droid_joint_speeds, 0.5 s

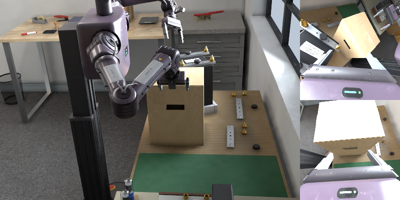R joints 43 62 -43 134 -70 4 66, 348 -71 1064, 3 64 -77, 100 -5 -1, 110. L joints 77 106 -66 114 -79 46 70, 347 362 1154, 14 -66 -74, -66 -62 43, 110. Torso joints 810. Base. Camera 395 -1616 1790, -9 89 -45, 100 7 -7

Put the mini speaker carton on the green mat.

[0.00, 0.00, 0.00, 0.00, 0.00, 0.00, 0.01, 0.00, 0.73, -0.21, -0.72, 0.06, 0.00, -0.09, -0.37, 0.00, -0.002, 0.000, 0.000, 0.000]
